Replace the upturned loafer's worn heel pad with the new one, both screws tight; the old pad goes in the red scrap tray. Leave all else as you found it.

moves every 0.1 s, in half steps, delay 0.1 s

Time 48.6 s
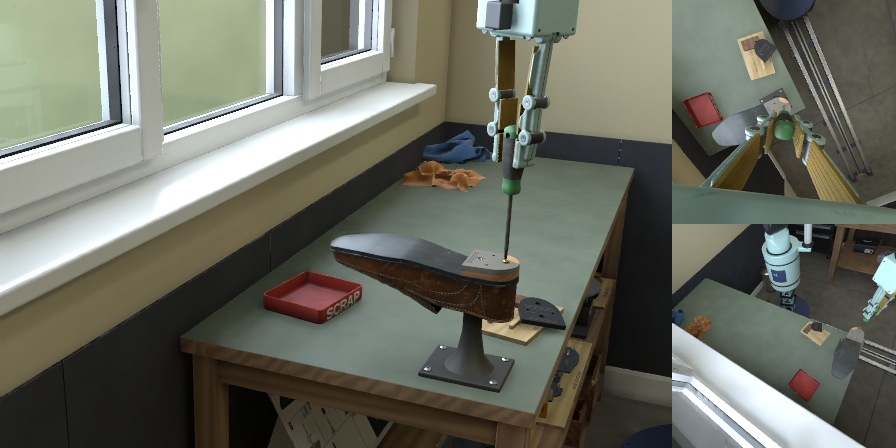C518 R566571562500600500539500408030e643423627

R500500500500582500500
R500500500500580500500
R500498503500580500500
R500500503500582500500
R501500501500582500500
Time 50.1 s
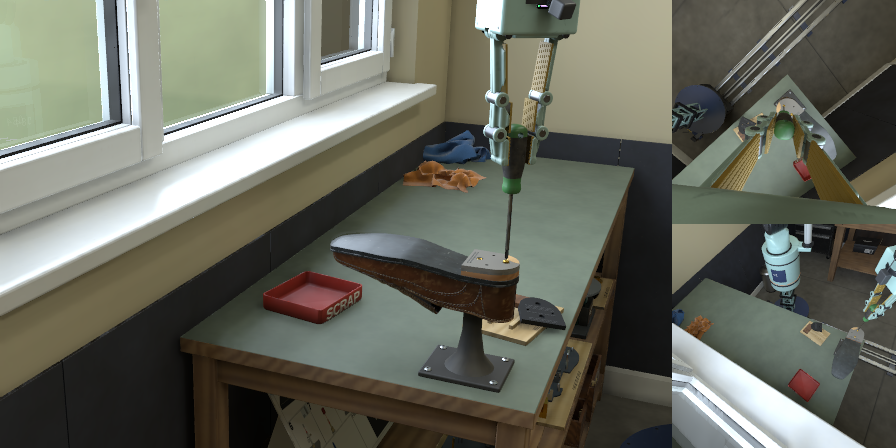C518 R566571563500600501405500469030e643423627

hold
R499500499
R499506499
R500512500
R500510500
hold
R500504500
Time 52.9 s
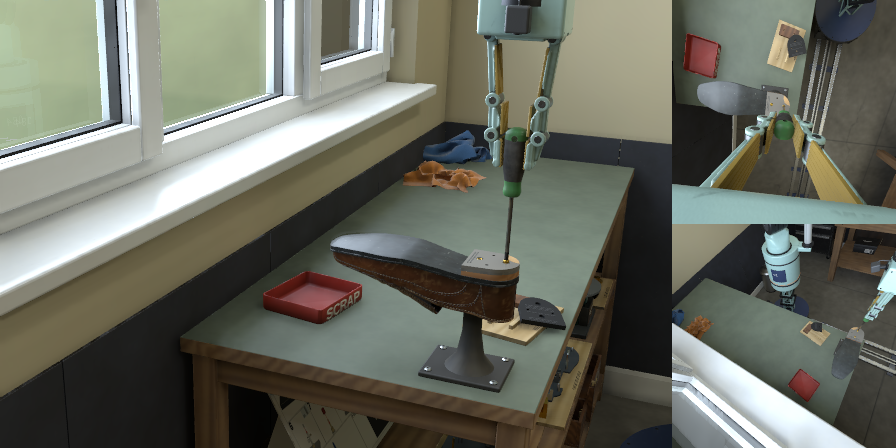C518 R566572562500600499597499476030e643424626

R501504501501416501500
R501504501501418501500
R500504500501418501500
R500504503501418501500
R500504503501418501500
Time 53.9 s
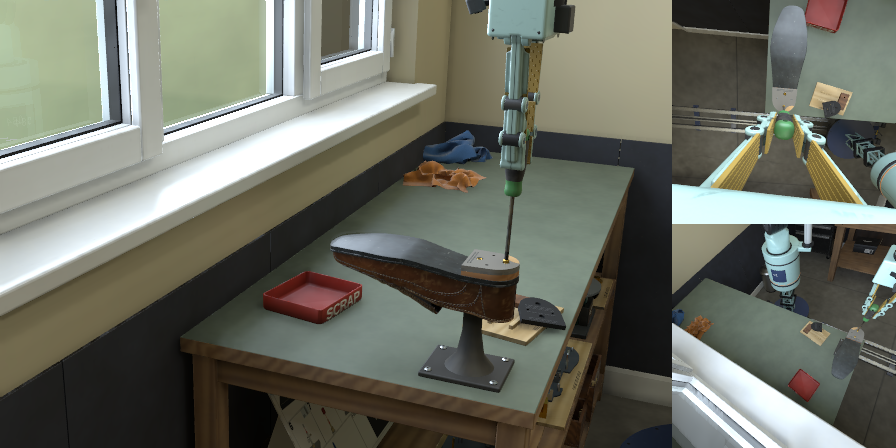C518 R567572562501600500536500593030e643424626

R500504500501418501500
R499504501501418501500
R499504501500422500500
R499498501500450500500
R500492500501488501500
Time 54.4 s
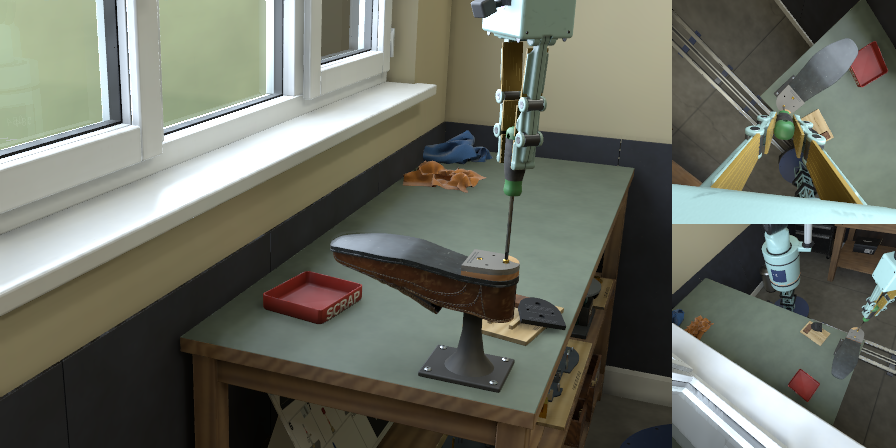C518 R567572563501600500464500593030e643424626

R500490500501532501500
R501494499501564501500
R501498499500578500500
R501500499500580500500
R500498500500580500500
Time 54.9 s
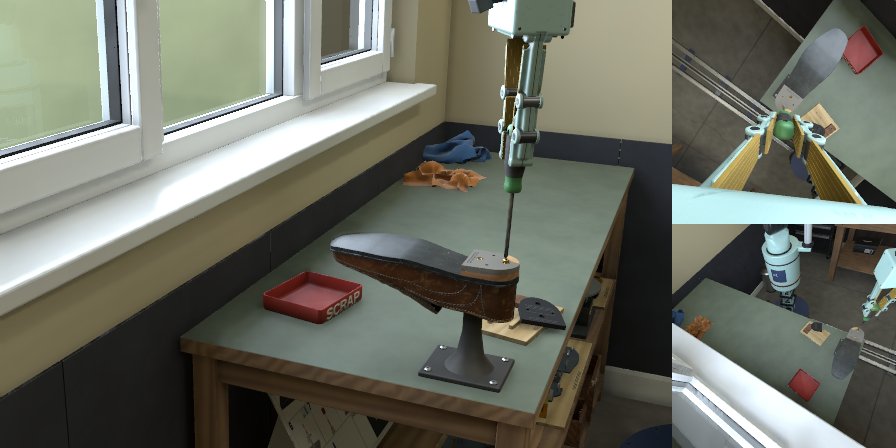C518 R567570563500600501494499600030e643423626

R499500499500580500500
R500500497500582500500
R501500499500582500500
R501500499500580500500
R499500499500580500500
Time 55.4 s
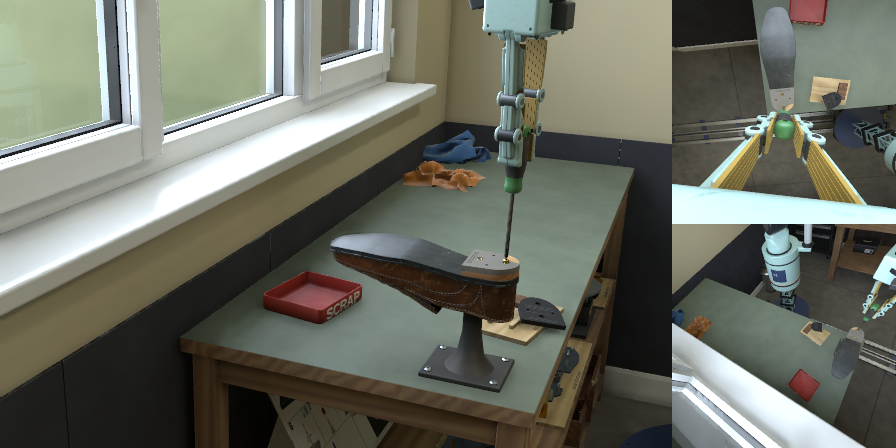C518 R567570562501600500564499577030e643423626

R499500499500582500500
R499500499500582500500
R500498500499580501500
R499498499500580500500
R497498500500580500500
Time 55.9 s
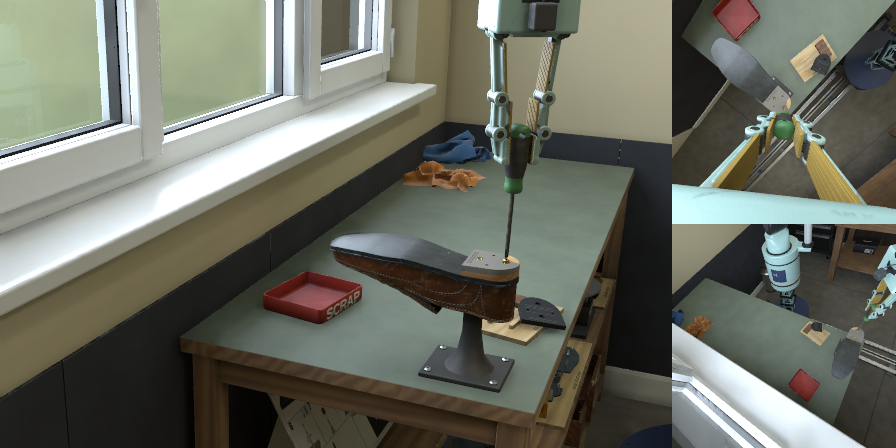C518 R567570562500600500599500512030e643423626

R497500500500582500500
R500500500500582500500
R500500500500582500500
R497500500500580500500
R499500501500580500500
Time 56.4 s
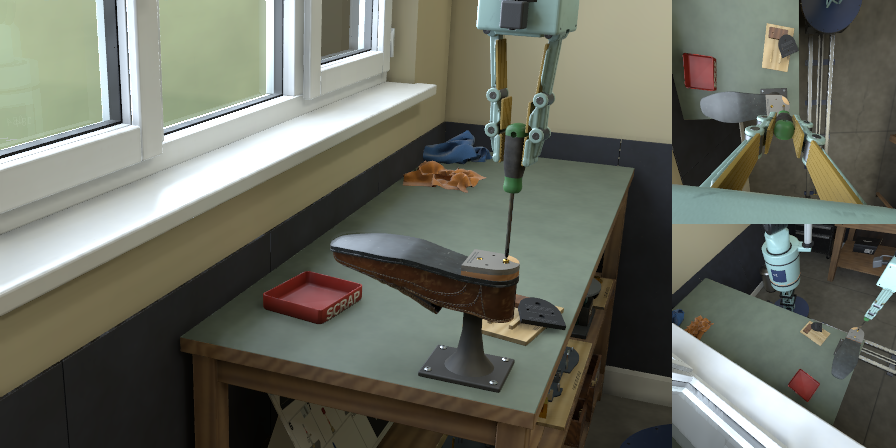C518 R566570562500600499580500440030e643423627

R499498501500582500500
R500500500500582500500
R500500500500580500500
R499500501500580500500
R499498501500582500500
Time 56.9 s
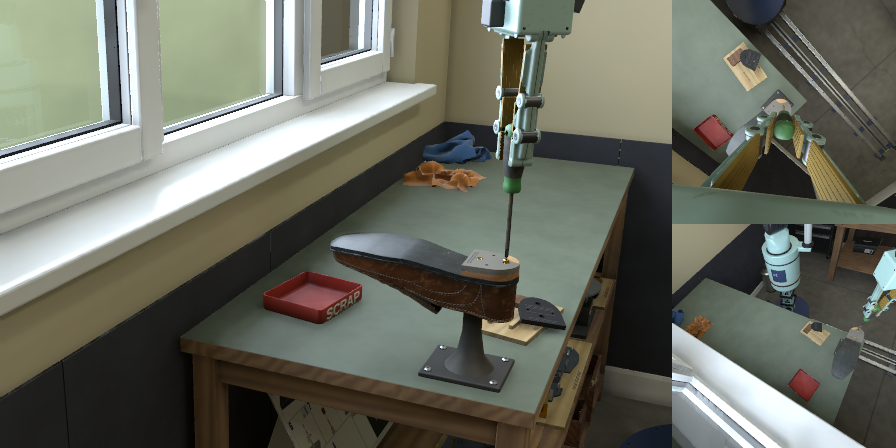C518 R566570562500600500518500402030e643423626

R499498501500582500500
R501500501500582500500
R501500501500580500500
R501500501500580500500
R500500503500582500500
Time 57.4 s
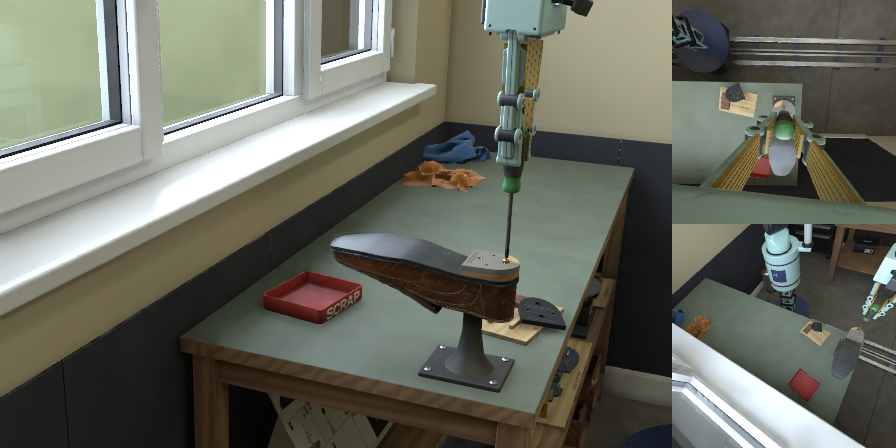C518 R566570562499600500445500416030e643423627

R499500501500582500500
R500500500500576500500
R500498500500546500500
R501500501500516500500
R500500500500502500500
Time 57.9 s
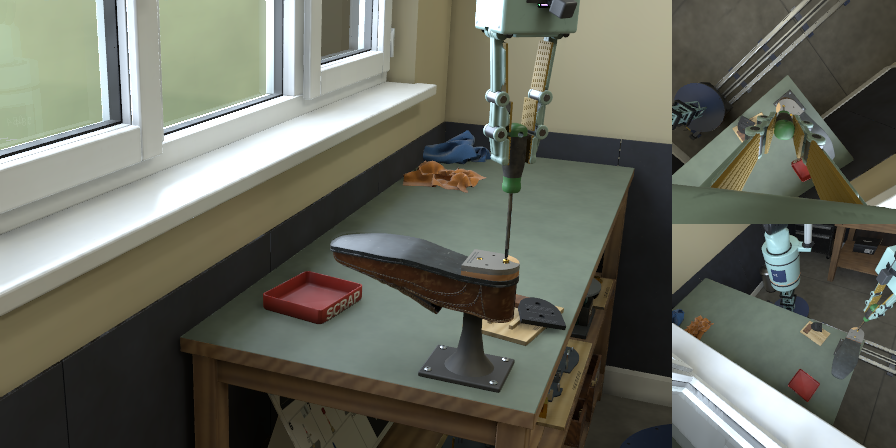C518 R566570563500600500405500467030e643423627

R500500500
R500500500
R500506500500502500500
R500512500
R500510500
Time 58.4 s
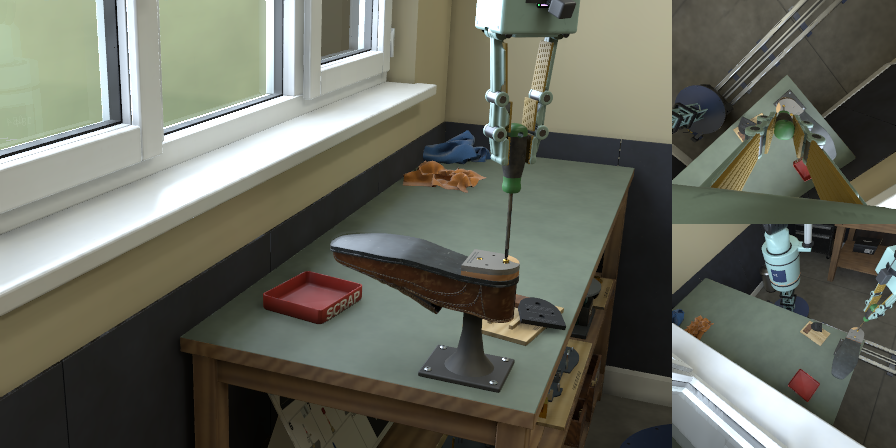C518 R566571563500600500405500469030e643424626

hold
hold
R499504499500466500500
R499504499500432500500
R499504499500418500500
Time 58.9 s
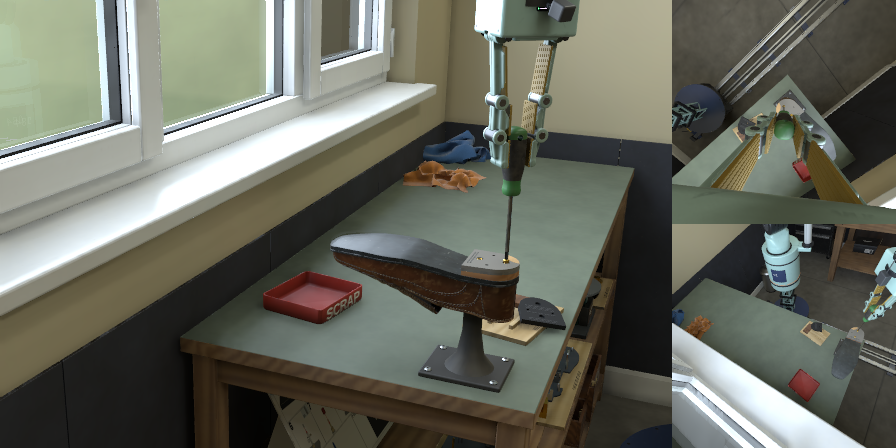C518 R566572563500600500408500461030e643424626

R501504499500418500500
R501504499500418500500
R501504499500418500500
R500504500500416500500
R500504500500416500500
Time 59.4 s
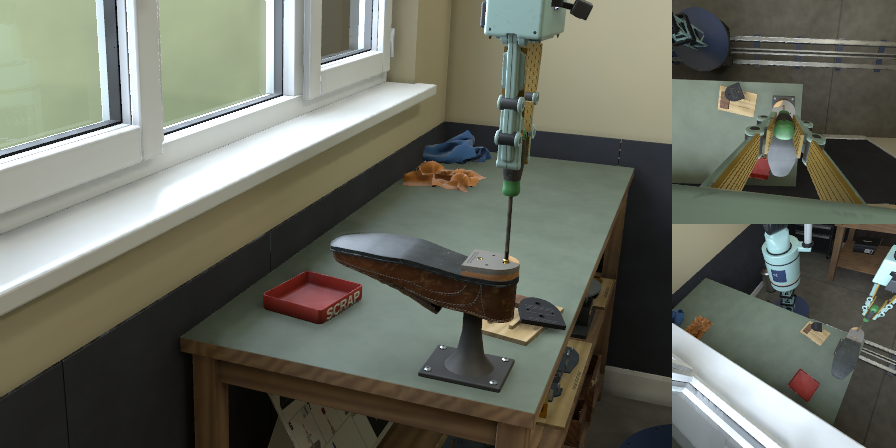C518 R566572562499600500459500409030e643424626

R501504499500418500500
R501504499501418501500
R501504499501418501500
R500504500500418500500
R500504500500416500500
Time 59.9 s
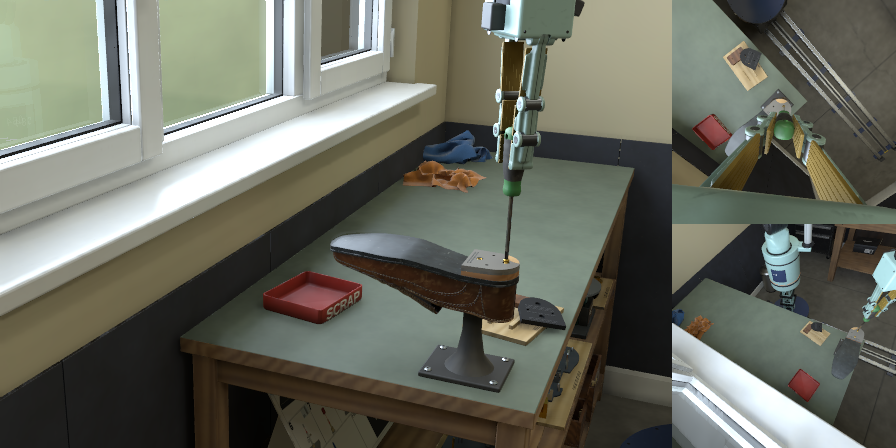C518 R566571562499600500533500406030e643424626

R501504499500416500500
R501504499501418501500
R501504499501418501500
R501504501500416500500
R501504501500418500500
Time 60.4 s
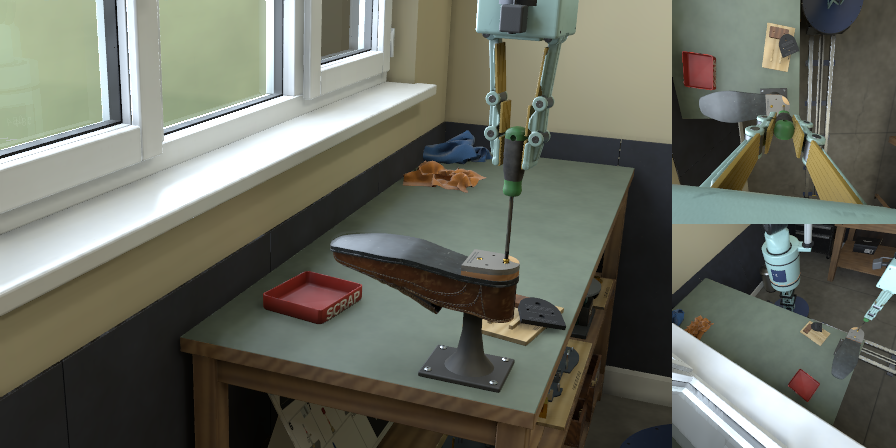C518 R566571562500600500592500461030e643424626

R501504501500418500500
R500504500501418501500
R501504501501416501500
R501504501500416500500
R501504501500416500500
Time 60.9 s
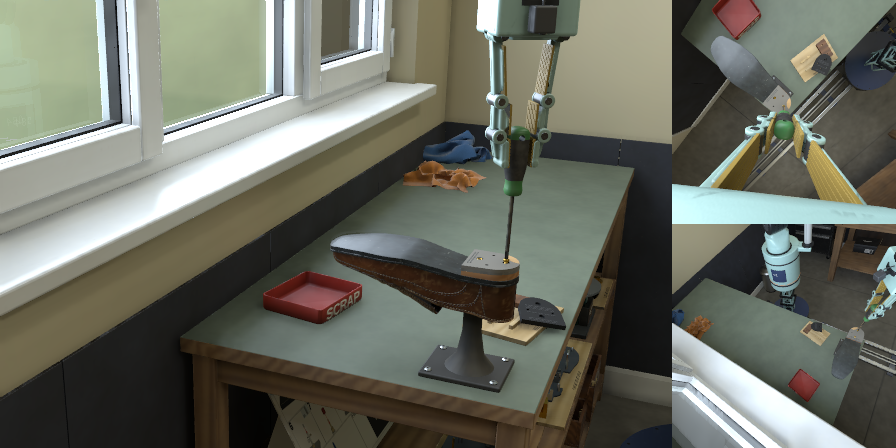C518 R567571562501600500596499528030e643424626

R500504503500418500500
R501504501501418501500
R499504501501418501500
R499504501501418501500
R499504501500416500500
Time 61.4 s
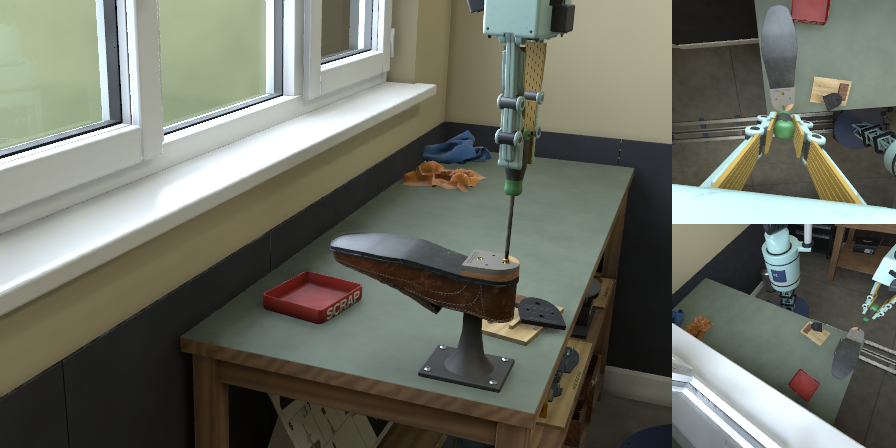C518 R567571562501600500550500586030e643424626

R500504503500416500500
R500504503500418500500
R500504500500418500500
R500502500500422500500
R500496500501450501500
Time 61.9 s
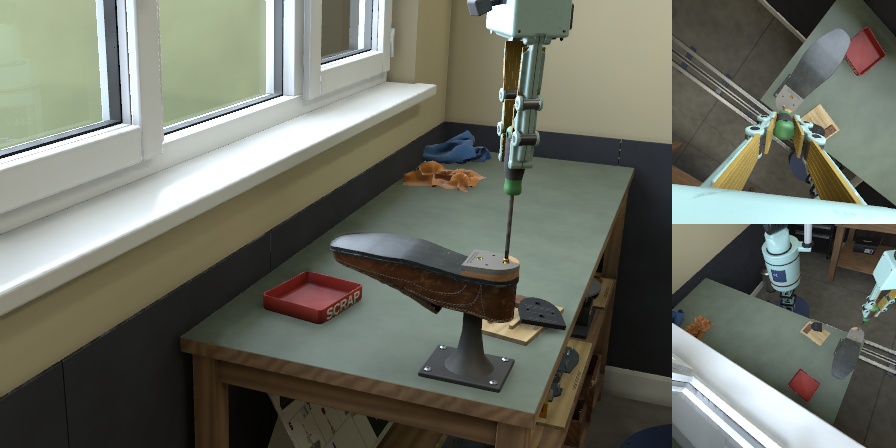C518 R566571563501600500477500597030e643424626

R500490500500488500500
R500490500500532500500
R500496500500564500500
R501500499500578500500
R501500499500580500500
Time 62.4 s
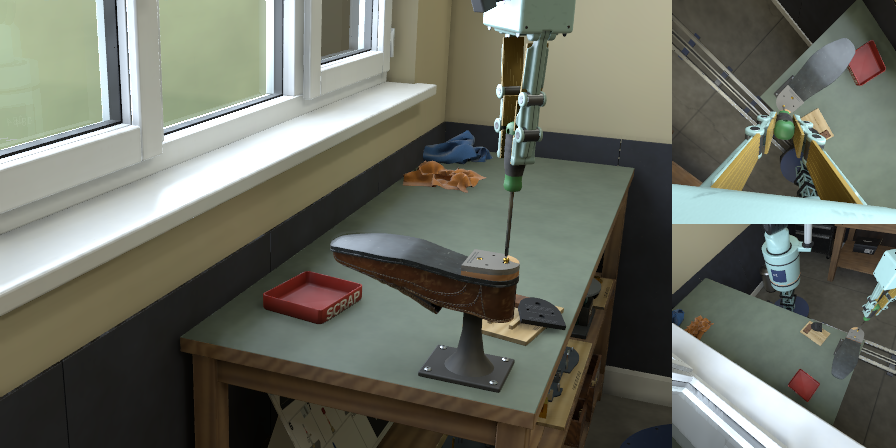C518 R567570563501600501479500598030e643423626

R501498499500580500500
R500498500500580500500
R499500499500582500500
R499500499500582500500
R500500497500582500500
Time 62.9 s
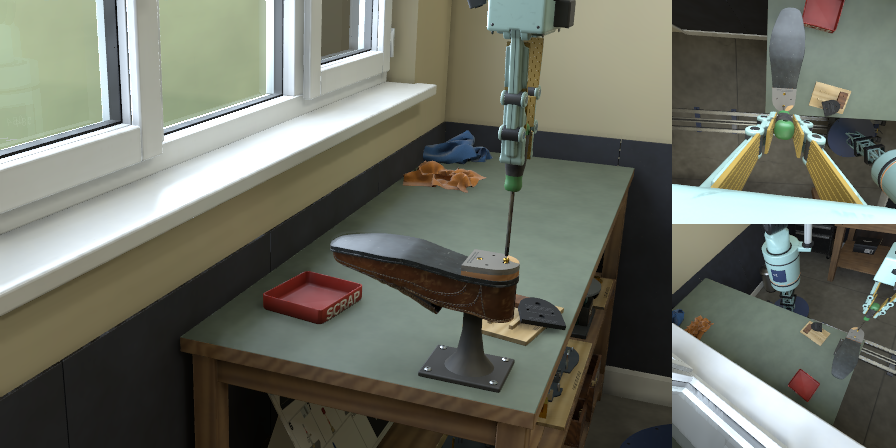C518 R567570562501600500558500581030e643423627

R501498499500580500500
R499500499500580500500
R499500499500580500500
R499500499500580500500
R500500500500580500500
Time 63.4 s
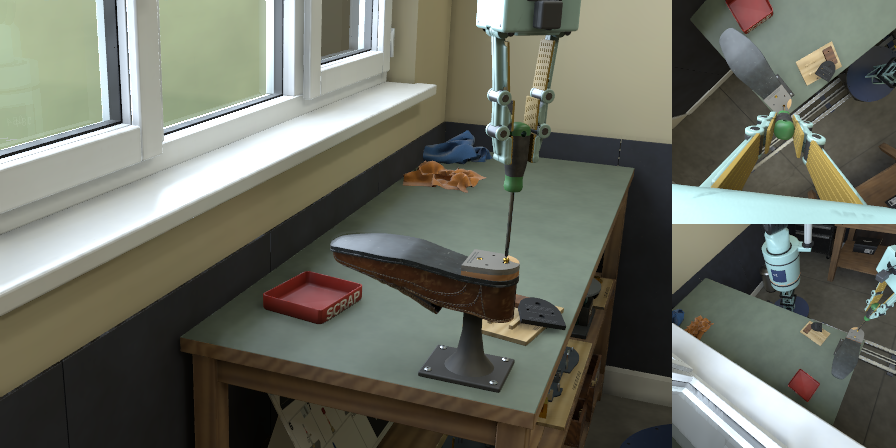C518 R566570562501600499596500527030e643423627

R497500500500582500500
R497500500500582500500
R499498499500582500500
R500498500500582500500
R500500500500580500500
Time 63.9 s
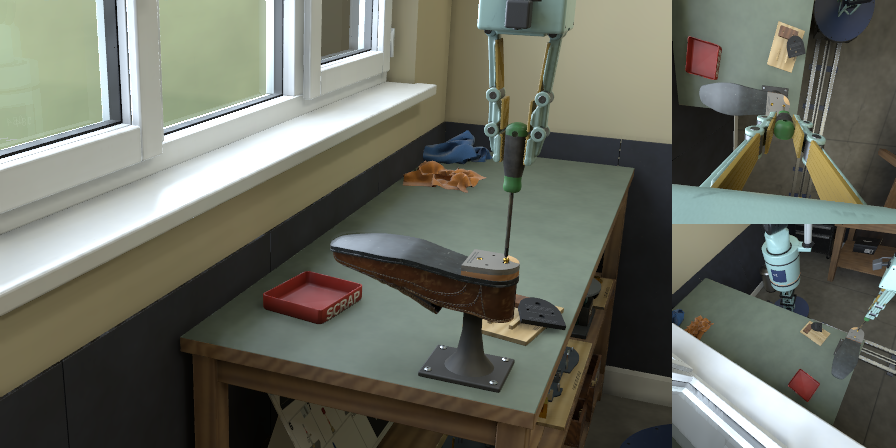C518 R566570562500600499588500453030e643423627

R499500501500580500500
R499500501500582500500
R499498501500582500500
R499500501500580500500
R499500501500580500500
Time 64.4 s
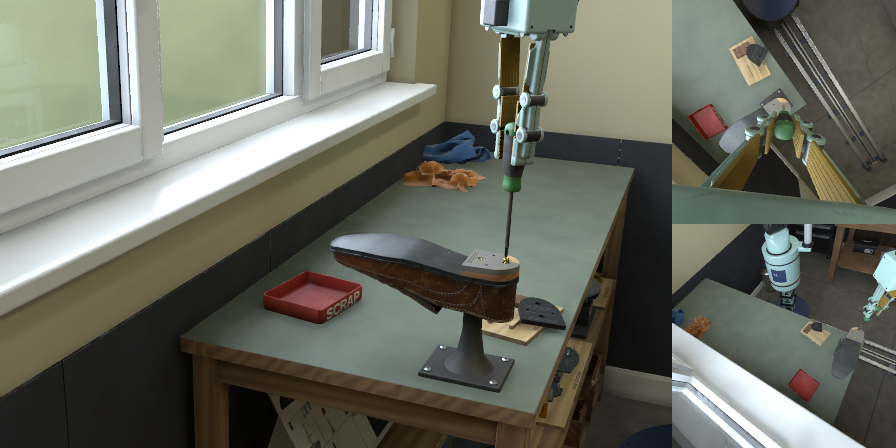C518 R566570562499600499525500403030e643423627

R500500500500582500500
R500498500500582500500
R501498501500582500500
R500500503500580500500
R500500503500580500500
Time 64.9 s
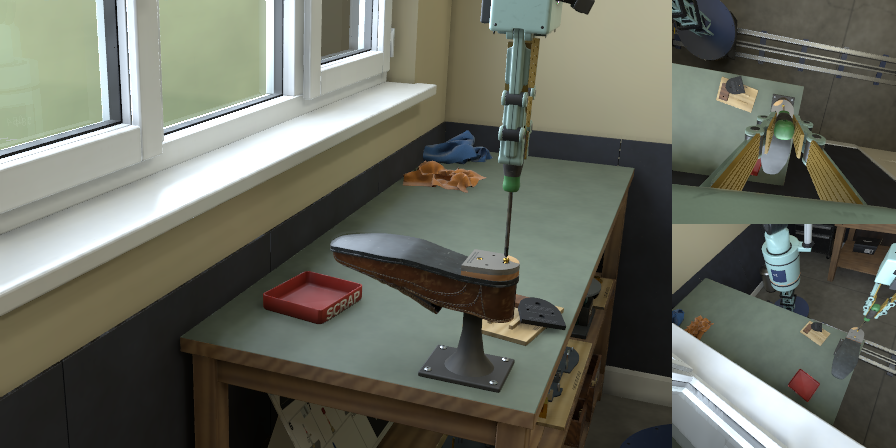C518 R566570562499600500458500409030e644423627

R499500501500582500500
R500500500500582500500
R501500501500576500500
R501500501500548500500
hold
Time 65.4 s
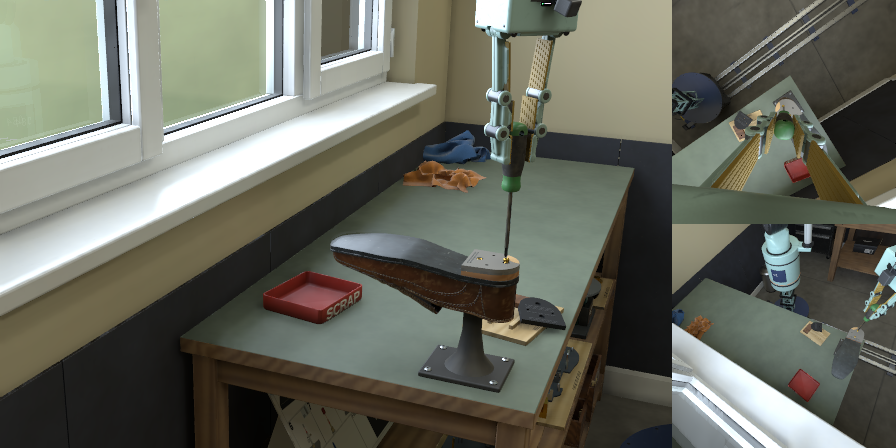C518 R566570563499600501408500462030e643423627

hold
hold
R500500500500500500500
R501502499
R501506499500502500500
R500512500
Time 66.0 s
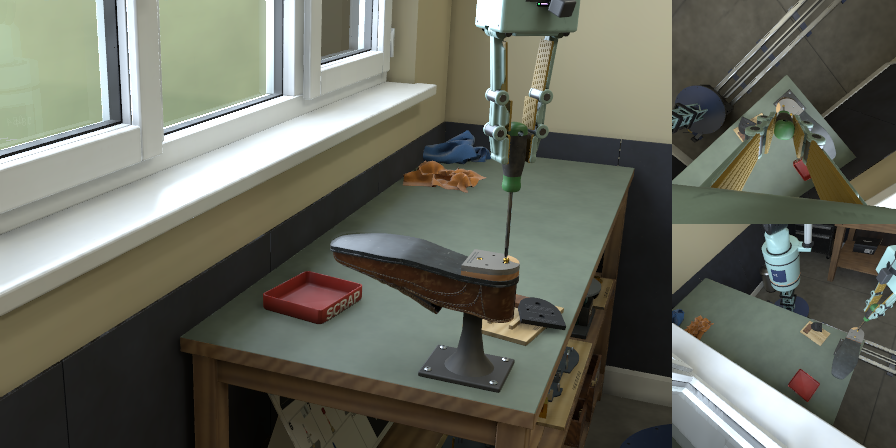C518 R566570563500600500405500469030e643423627

hold
hold
hold
R500504500500466500500
R500504500500432500500
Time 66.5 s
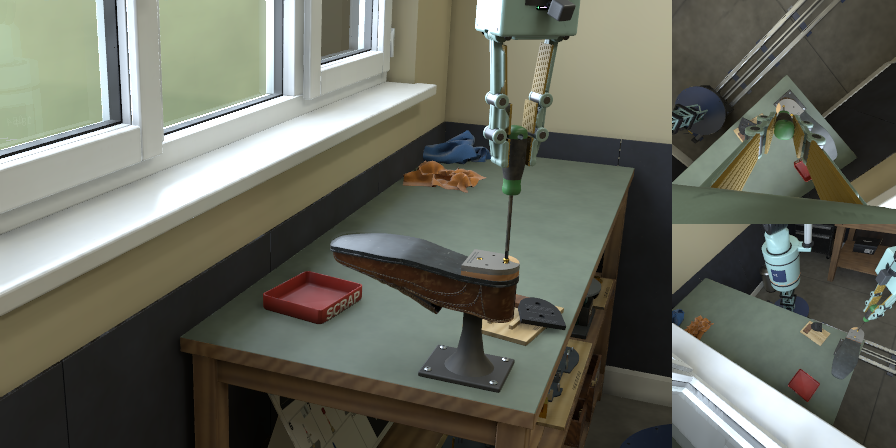C518 R566571563500600500405500470030e643424626

R500504500500418500500
R501504499500418500500
R500504497500418500500
R501504499500416500500
R501504499500416500500
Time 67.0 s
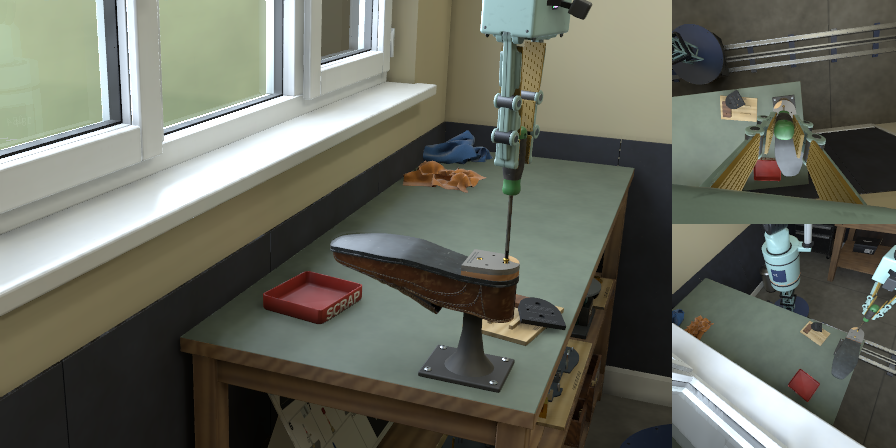C518 R566571562499600500446500416030e643424626

R501504499500418500500
R501504499500418500500
R500504500501418499500
R500504500500418500500
R501504499500418500500
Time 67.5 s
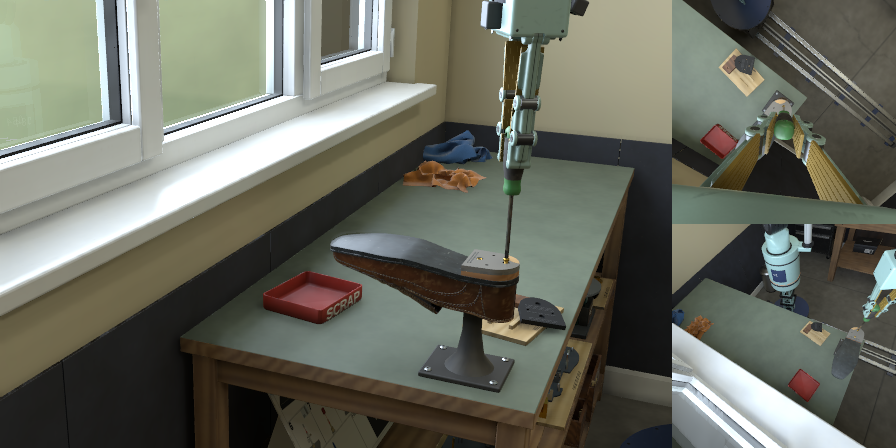C518 R566571562500600500519500402030e643424626

R503504500501416501500
R503504500501416501500
R501504501500418500500
R500504500501418499500
R500504500501418501500
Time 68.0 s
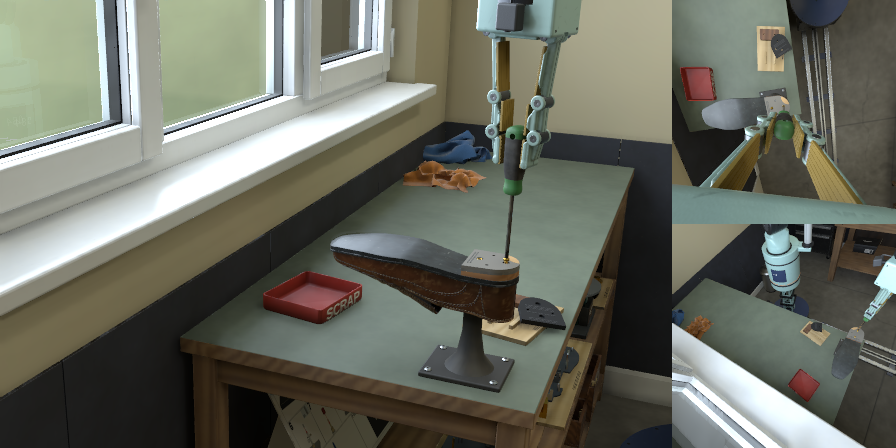C518 R566571562500600499581500442030e643423627

R503504500501418501500
R501504501501416501500
R501504501500416500500
R501504501500418500500
R501504501500418500500
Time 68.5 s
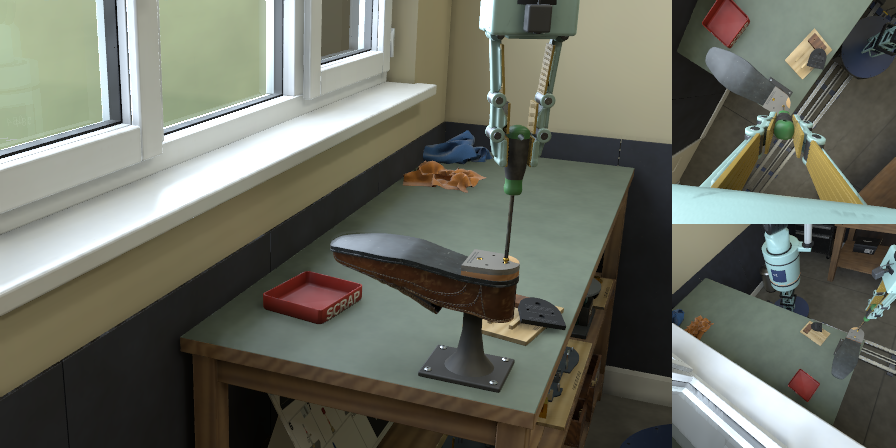C518 R567571562500600499598500521030e643424626

R500504500501418501500
R500504500501418501500
R500504503500416500500
R500502503500422500500
R499494501500452500500
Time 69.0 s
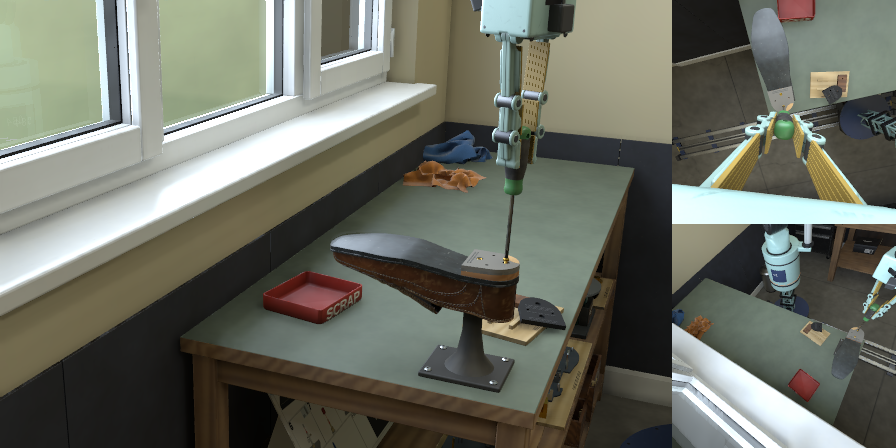C518 R567571562501600500562500578030e643424626

R500488500501488501500
R497488500501532501500
R496494501500564500500
R493500501500580500500
R493500501500582500500
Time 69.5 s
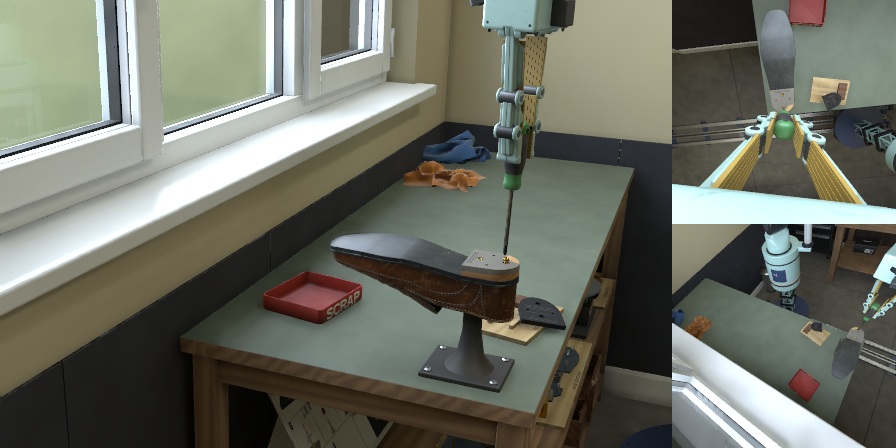C518 R566569562500600500565500576030e644423627

R493500501500580500500
R491500503500580500500
R491500503500582500500
R493500501500582500500
R493500501499582501500
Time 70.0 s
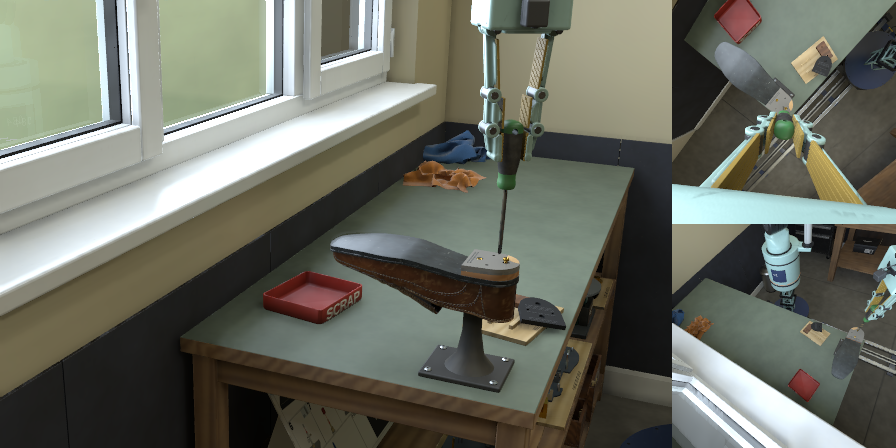C518 R564569563500600500600500503030e642424627

R491500503499582501500
R493500504500582500500
R493500504500582500500
R491502503500582500500
R491500503500582500500
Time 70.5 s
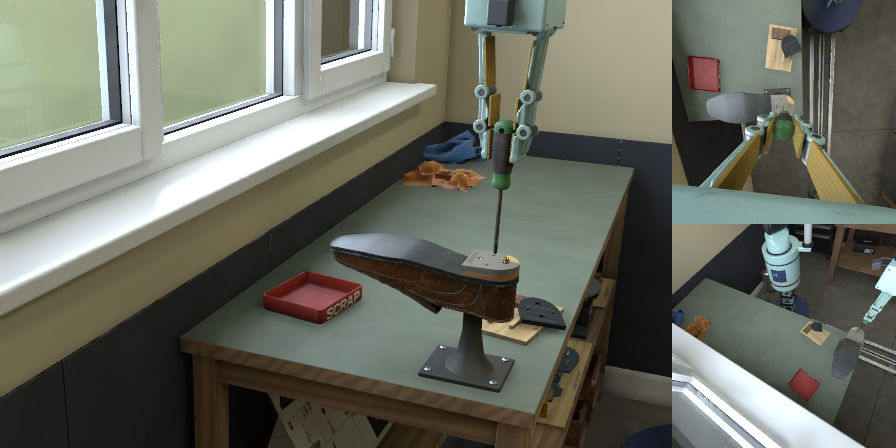C518 R562570564500600500579500439030e641424627

R491502503500582500500
R493502504500582500500
R493502504500582500500
R493500504500582500500
R493500504500582500500
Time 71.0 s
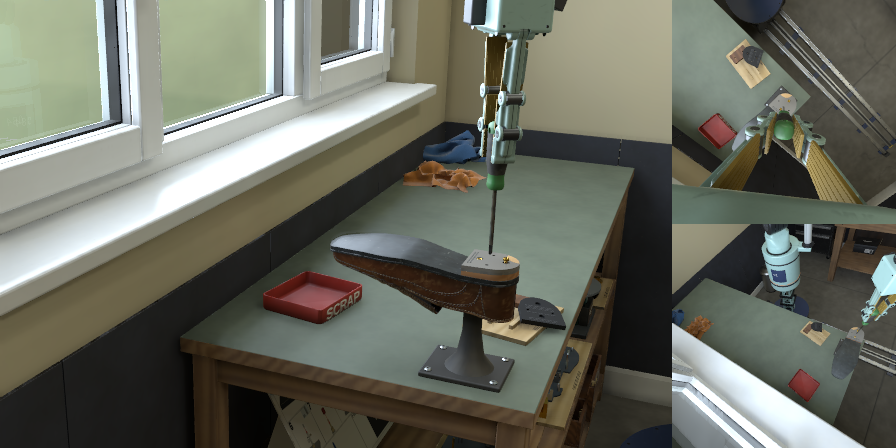C518 R560570564500600500514500401030e640425627

R494502505501582501500
R494502505501582501500
R494502503500582500500
R493500504499582501500
R493502504500582500500
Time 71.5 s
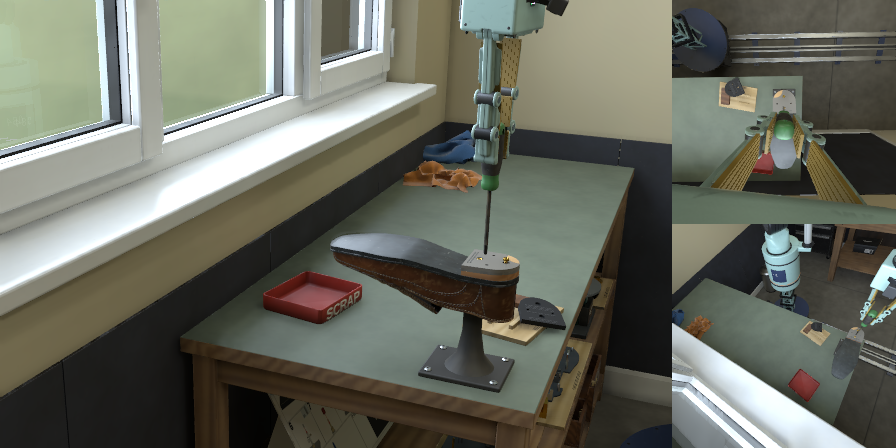C518 R558570566500600501442500419030e639426627

R496500504500582500500
R494502503500576500500
R497500503500548500500
hold
hold
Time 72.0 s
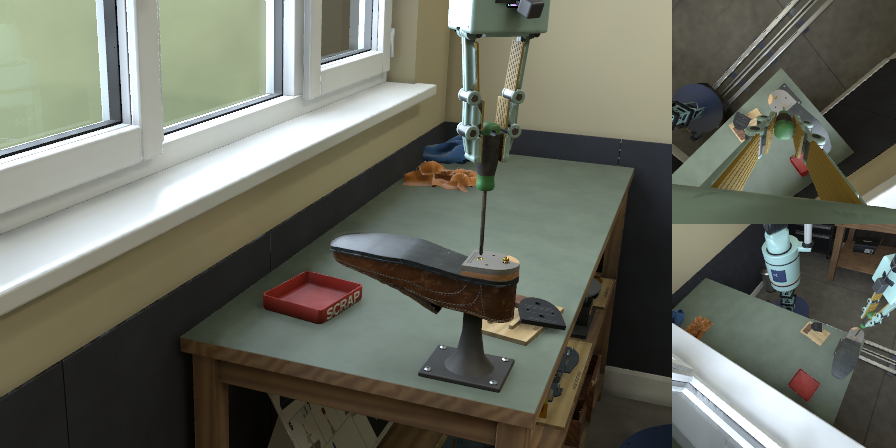C518 R557571567500600501404500472030e638426628

R500500500501500501500
hold
R500500500500502500500
R500498500
hold
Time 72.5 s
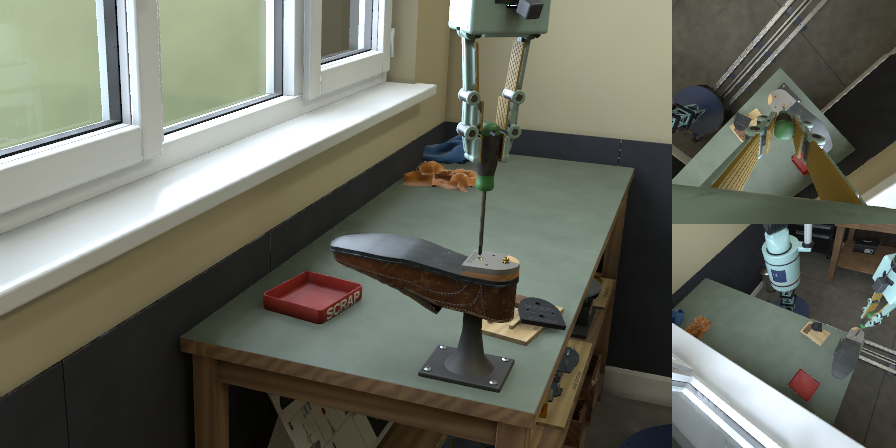C518 R557571567500600501404500473030e638426628

hold
R500504497
R500508497
R500512497
R500512500
